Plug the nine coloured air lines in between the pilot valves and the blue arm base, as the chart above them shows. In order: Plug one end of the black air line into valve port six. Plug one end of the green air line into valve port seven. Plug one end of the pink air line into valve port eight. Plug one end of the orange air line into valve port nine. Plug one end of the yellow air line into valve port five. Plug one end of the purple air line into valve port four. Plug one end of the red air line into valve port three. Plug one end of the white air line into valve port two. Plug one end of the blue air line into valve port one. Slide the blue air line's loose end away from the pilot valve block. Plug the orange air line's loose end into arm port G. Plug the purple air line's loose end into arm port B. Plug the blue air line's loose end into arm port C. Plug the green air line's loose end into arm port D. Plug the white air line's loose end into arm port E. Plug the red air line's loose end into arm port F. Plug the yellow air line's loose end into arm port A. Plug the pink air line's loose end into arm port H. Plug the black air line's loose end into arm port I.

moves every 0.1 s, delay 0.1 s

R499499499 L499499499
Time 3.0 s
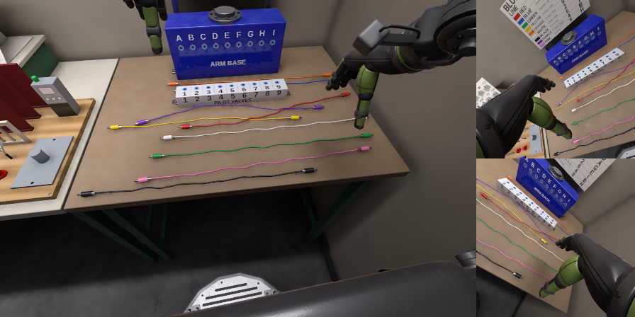C554 R555567341499600500482500598096t515488623i521606624m504606625r487607622l472604602e616500267 L470537348500600500517499401096t515512623i521394624m504394625r487393622l472396602e409506285 E490554

E501490
E504465
E507432
L499499498 E510406
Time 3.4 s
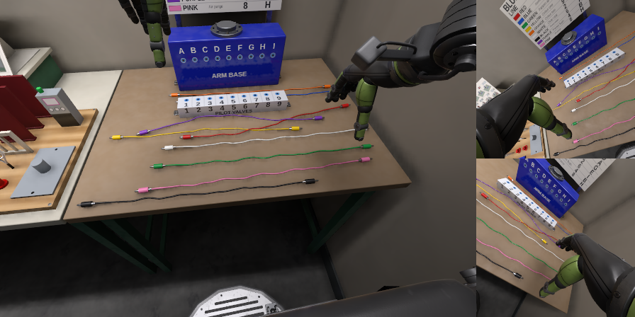C550 R556569339499600500483500599096t515488623i521606624m504606625r487607622l472604602e616501265 L471538347500600499516499401096t515512623i521394624m504394625r487393622l472396602e409507285 E490549

E511398
E509412
E506443
hold
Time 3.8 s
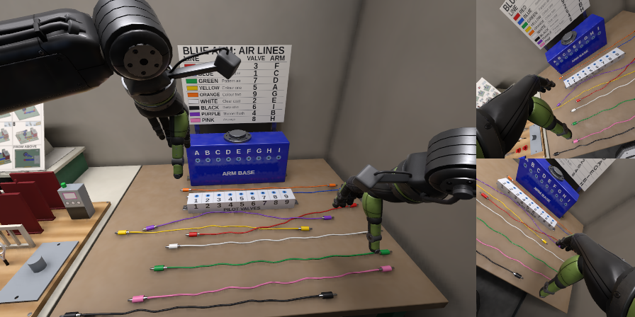C527 R561576331499600500487500599096t515488623i521606624m504606625r487607622l472604602e617508255 L476545343500600499512499401096t515512623i521394624m504394625r487393622l472396602e411514284 E493526

hold
hold
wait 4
Li499500500m500507500r500502500
Li497500500m500533494r500520501l501508504
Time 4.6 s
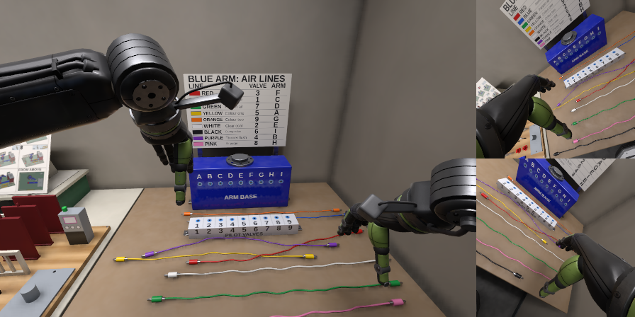C523 R561577330499600500488500599096t515488623i521606624m504606625r487607622l472604602e617510254 L477547343500600499511499401096t515512623i521394624m504394625r487393622l472396602e412515284 E493523

Li495500500m501555473r501551487l503537506
Li495500500m502551457r502562458l507561486
Lm502528461r502542447l506553460
Lm501509478r502516462l505527456
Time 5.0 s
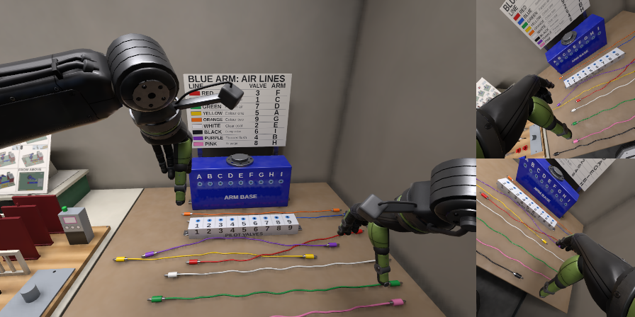C523 R561577330499600500488500599096t515488623i521606624m504606625r487607622l472604602e617510254 L477547343500600499511499401075t515512623i516395624m505448600r488445607l474435607e412515284 E493523

Lm500503492r501502486l501504474
Lm500500494r500500498l500500491
Lr500500498
Ll500500498
